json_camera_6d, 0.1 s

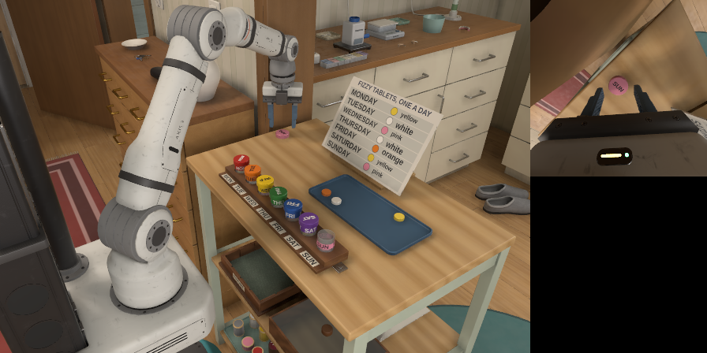R 52 -160 1318, 2 84 54, 99 4 -11, 55. Base. Camera 627, -2 -84 -54
{"arm": {"position": [0.052, -0.160, 1.318], "rotation": [0.114, -0.542, 0.833, 0.993, 0.045, -0.107], "gripper": 0.055}, "base": [0.000, 0.000, 0.000]}

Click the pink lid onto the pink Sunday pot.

{"arm": {"position": [0.051, -0.148, 1.325], "rotation": [0.115, -0.542, 0.833, 0.993, 0.045, -0.107], "gripper": 0.055}, "base": [0.000, 0.000, 0.000]}
